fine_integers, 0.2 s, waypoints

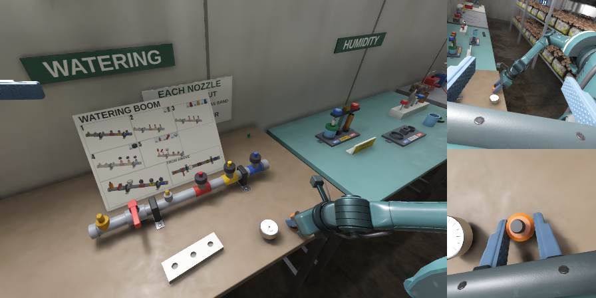R 399 -323 23, 55 8 -83, 14 -99 -1, 30. L 362 141 449, -8 -99 -7, -100 8 0, 110. Base. Camera 113 -24 549, 77 -22 -60, -28 -96 0
39853,-32307,2287,-29565,-2027,-8972,3048,36201,14094,44899,11988,-12986,11178,11000,0,0,0

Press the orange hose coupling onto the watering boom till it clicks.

39855,-32293,2278,-29563,-2028,-8967,0,36202,14095,44898,11989,-12987,11178,11000,22,-18,2
